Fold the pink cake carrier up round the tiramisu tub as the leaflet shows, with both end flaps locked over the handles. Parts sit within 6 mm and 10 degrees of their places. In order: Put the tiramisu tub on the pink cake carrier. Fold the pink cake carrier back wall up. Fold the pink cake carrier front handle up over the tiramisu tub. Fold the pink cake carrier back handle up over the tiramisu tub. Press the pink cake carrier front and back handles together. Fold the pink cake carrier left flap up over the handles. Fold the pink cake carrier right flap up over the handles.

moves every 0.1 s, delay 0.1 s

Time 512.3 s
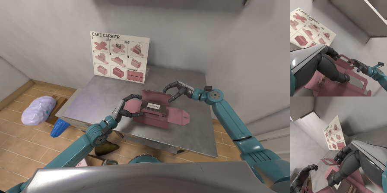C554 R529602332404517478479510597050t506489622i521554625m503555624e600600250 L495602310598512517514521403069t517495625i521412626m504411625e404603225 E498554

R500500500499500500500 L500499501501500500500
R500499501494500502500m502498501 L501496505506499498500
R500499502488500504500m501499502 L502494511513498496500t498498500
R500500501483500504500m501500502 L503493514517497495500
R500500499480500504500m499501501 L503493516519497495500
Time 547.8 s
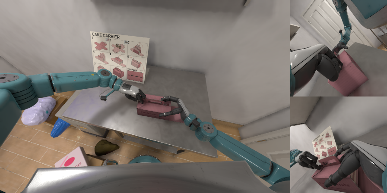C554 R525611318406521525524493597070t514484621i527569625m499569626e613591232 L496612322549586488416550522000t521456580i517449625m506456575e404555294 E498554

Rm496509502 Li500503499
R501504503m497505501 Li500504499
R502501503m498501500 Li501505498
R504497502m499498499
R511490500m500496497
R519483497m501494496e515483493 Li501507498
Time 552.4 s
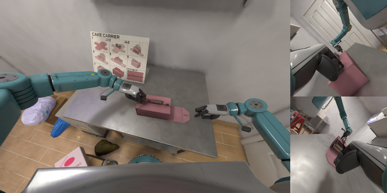C554 R573625307455589509413455517000t525546584i517551625m506544575e617588232 L496611322549586487417551522000t521456580i518458622m506456575e404555294 E498554

R499499501t497499497i500497499m500500499 Li502508496
R493494501500500501500t498499497 Li502507496
R486488501500500502500 Li502508495
R477478502501500504500t499499499 Li502507496
R468471504501500505500
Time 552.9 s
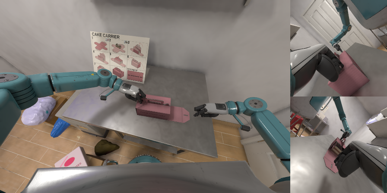C554 R567619307453588510414452517000t521545580i517548625m506544575e616588232 L496611322549586487417550522000t521456580i518457622m506456575e404555294 E498554

R463469504501500505500 Li500503498
R461471504501500505500
R457478506501500504500 Li501504498
R453486508
R452492509
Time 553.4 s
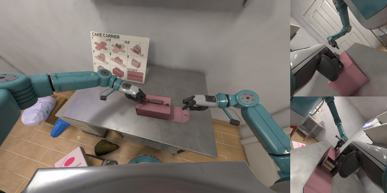C554 R545606310447584511417446516000t521544580i517548624m506544575e613592239 L496611322549586487417550522000t521456580i518456623m506456575e404555294 E498554

R452496509500500501500
R453499510 Li501506497
R455501510
R464501508 Li501507497
R475501507
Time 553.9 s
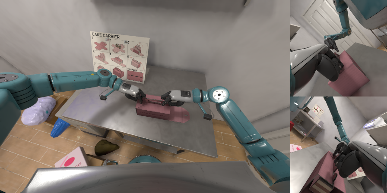C554 R521605315447584510418446516000t521544580i517548624m506544575e602598251 L496611322549586487417550522000t521456580i518456623m506456575e404555294 E498554

R487502511 Li501508496
R497502517 Li502510495
R502501519
R503501518
R503500513
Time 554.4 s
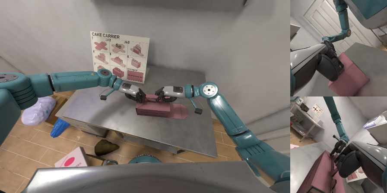C554 R518605322446584510418445516000t521544580i517549625m506544575e598598258 L496611323549586488416550522000t521456580i518459621m506456575e404554294 E498554

R503500507
R501500496
R499499486
R500499481
R501499483
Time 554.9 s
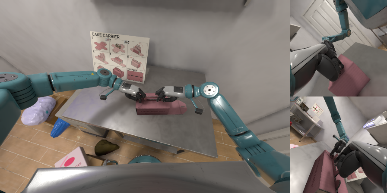C554 R518605318447584511418445516000t521544580i517548625m506544575e599598254 L496611323549586488416550522000t521456580i519460621m506456575e404554294 E498554

R501499489
hold
hold
hold
Rt501511507i502508502m500497503 Li501505497
Rm500502508
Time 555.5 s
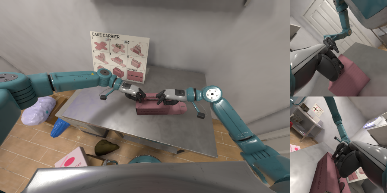C554 R519605316447584511418445516000t521546582i517549625m506543575e600598252 L496611323549586488416550522000t521456580i519460621m506456575e404554294 E498554

Rt501510507i503508502m499504510
Rt499491515i502508501m499505510
Rt498487516i501508501m499506510
Rt498486516i501508500m500507510
Rt498488513i501508500m500508509 Li501506497
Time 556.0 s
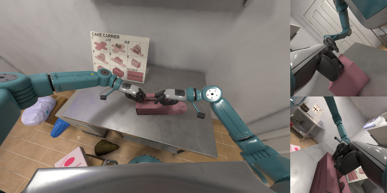C554 R518605316446584511418445516000t520543603i520564627m505550592e600598252 L496611323549586488416550522000t521456580i519460621m506456575e404554294 E498554

Rt498488511i501508500m500506508
Rt498487510i500508499m500504507
Rt498489508i500504499m500502506
Rt498491507i500500498m500502505
Rt498492506m500502505
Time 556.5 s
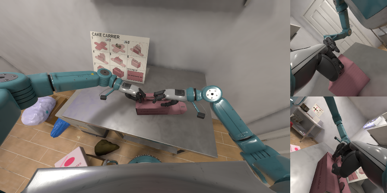C554 R518605316446584511418445516024t517525619i521572626m505557603e600598252 L496611322549586488416550522000t521456580i519460621m506456575e404554294 E498554

R501500500t498492506m500502505
R503499501496503502500t499493504m500502505
R505498502492507504500m500502505 Li501505497
R509497504488512507500m500502505
R512495504484516509500m500502505
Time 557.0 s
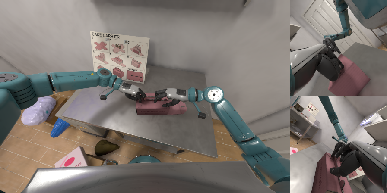C554 R521604316442581507424443530035t515516624i521571625m505560612e601599249 L496611322549586488416550522000t521456580i519460621m506456575e404554294 E498554

R512494504482518509500m500503505
R512495504482518509500m500503505
R512495504482517510500m499503504
R512495505482517510500m499504504
R509498505482518510500m500504504
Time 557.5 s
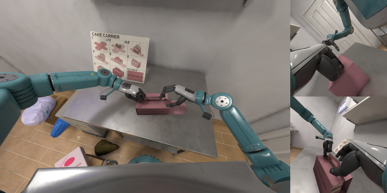C554 R527600318430571502451449571037t515516624i521571625m504565619e603599240 L496611322549586488416550522000t521456580i519460621m506456575e404554294 E498554

R506501506482518510500m500504504 Li501506497
R503503506482517510500m500504504
R502504507482517510500m500503503
R502504507482518510500m500502502 Li501506497
R501505507482518509500e476513488
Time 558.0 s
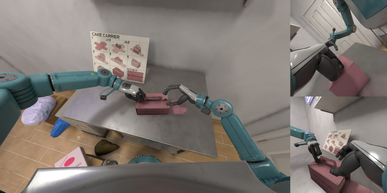C554 R529601322417556506490475596041t515516624i521571625m504571625e598603233 L496611322549586488416550522000t521456580i519461621m506456575e404554294 E498554

R499506506484516509500
R496506506486514508500 Li501505497
R490508505491509505500
R485509503495504502500 Li501504498
R486508502
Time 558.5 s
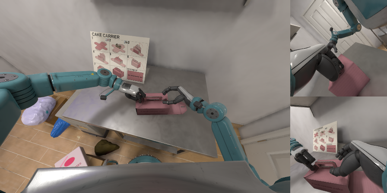C554 R525605325414549511509493599041t515516624i521571625m504571625e585608230 L496611322549586488416550522000t521456580i519461621m506456575e404554294 E498554

R489506502
R494503501
Li501504498
hold
Li501503498
Rt500511500i500492500m500493500
Rt499517501i501490500m500488498 Li500503498
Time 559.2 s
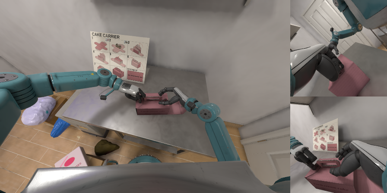C554 R522606325414549511509493599040t515516624i521571625m504571625e583609230 L496611323549586488416550522000t521456580i520460621m506456575e404554294 E498554

Rt499518500i500490499m500488498 Li499505498
Rt501519498i500488498m500487497
R500501501t502515497i499488497m500488496 Li501506497
Ri499488497m500489496 Li500504497
Rt502512497m501487494 Li500505497
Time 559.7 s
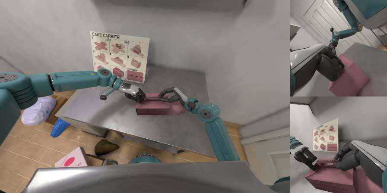C554 R522606325414549511509493599001t515538624i521553623m504555623e583609231 L496611322549586487416550522000t521456580i519461621m506456575e404554294 E498554

Rt503518494i499488495m501486493 Li501503498
Rt504525491i499486493m501485491 Li501503499
Rt504527489i498484492m502485490
Ri497485491
L499507499500500500500i499503498
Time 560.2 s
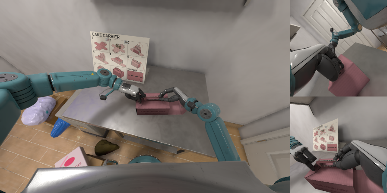C554 R522606325414549511509493599000t516538625i524550623m505553623e583609230 L496611322549586487416550522000t521456580i520460621m506456575e404554294 E498554

Li498502499
R499500501498501500500 Li499502499
R499500504487501500500 Li500501499
R499500508476501500500 Li500502499
R499501510473501500500 Li499501499
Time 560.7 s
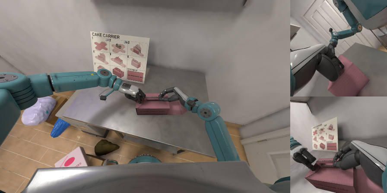C554 R522606326414551505509506599000t515538625i523549622m504553622e582609238 L495611322549586487417551522000t521456580i519461621m506456575e404555294 E498554

R499501511474501499500 Li499501500
R499502511476500499500 Li499500500
R499503509480500500500t507528489i498500501m501491495
R499503505488501500500t508529489m501487493 Li499501499
Rt509528489i499502502 Li498500499
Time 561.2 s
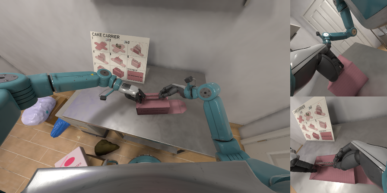C554 R522607330414549485509545589000t513536625i522547622m505555623e581607254 L495612322549586488416550522000t521457581i518458622m506456575e404555294 E498554

R499502502t510528489i498500500m499486492 Li498499499
Ri498498499m498485491 Li497498500
R498501501501500500500t509527489i498496497 Li497498500
R499500499507498500500 Li497497500
R500500497513496500500t509527489i502497498m501490495 Li496497500
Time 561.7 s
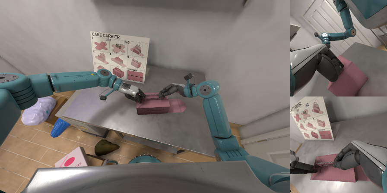C554 R522606330414549486509541591000t512538625i519550622m503556623e582607253 L495612322549586488416550522000t521457581i518457623m506456575e404555294 E498554

R500500495517497500500t511527489i502495497m502486493 Li496496500
R500500495518499501500i501491496m502486492 Li496496501
R500500495518500501500t510524490i499487494m501485491 Li495495501
R500500495516500501500
R499499497510500501500i498486493m499485490 Li495495501
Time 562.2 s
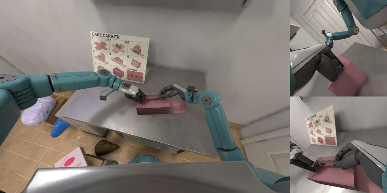C554 R523607328414551498506513599000t517540625i522552623m507554622e583609240 L495612322549586487416550522000t521457581i518457623m506456575e404555294 E498554

Li495494501
hold
Li494493501
R498499500501500500500 Li494493502
R498499499503500500500 Li494492502
R498499498505500501500 Li493492502
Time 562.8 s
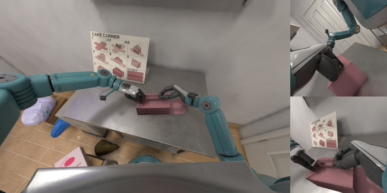C554 R523606328414551502505506600000t518539625i523552623m507553622e583609238 L495612322549586487416550522000t521456580i517454624m506456575e404555294 E498554

R498500497506500501500 Li493493501
R498500497506500500500
R498500498504500500500 Li493495500
Li495499499
Li495500499
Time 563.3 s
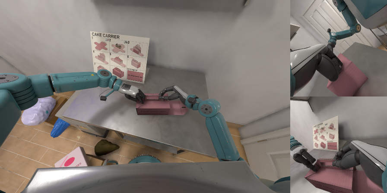C554 R523606327414550506505497600000t519539625i523553623m507552621e583609235 L495612322549586487416550522000t521456580i516446626m506456575e404555294 E498554

Li495502499
R498500500501500500500 Li496502499
R498500499506500500500 L499499499i496503498
R498500497511500500500 L498497499
R499500497513501500500e498500484 L496497500i497504498
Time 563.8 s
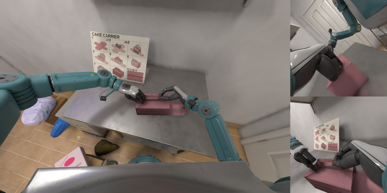C554 R522607326414550510505489599000t520539625i523553623m507550620e584609232 L495612322549586487416550522000t521456580i516448625m506456575e404554293 E498554

R501499498513501500500 L494499502i499504500
R501499499508500501500 L496501502i500503500
L499504501i500500501
R500500500501500500500 L500504500i500502500
L500504500
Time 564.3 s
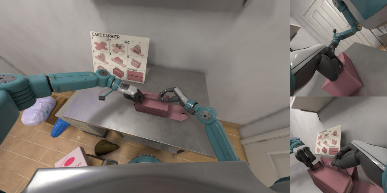C554 R522607326414548516505477597000t521538625i523553623m506548619e584609228 L494613322549586487416550522000t521456580i517451625m506456575e403555293 E498554

hold
hold
Li500502499
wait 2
Li501504499
R499499500
Li501505498
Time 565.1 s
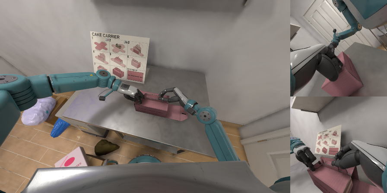C554 R522607326414548516505477597000t521538625i523553623m506548619e584609228 L494613322549586487416550522000t521456580i517451625m506456575e403555293 E498554

R499499500 Li500503499
hold
Li500504499
L499502500i500503499
L499499500
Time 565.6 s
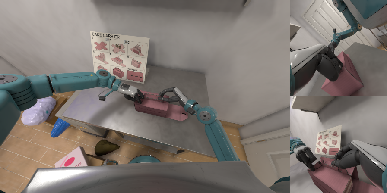C554 R522606326414548516505477597000t522538625i523553623m506548619e584609228 L494613322549586487417551522000t521456580i517452625m506456575e403555293 E498554

L499495500
L498493505i500502499
L495496515i500499500
L494500518
L497503512i500498501
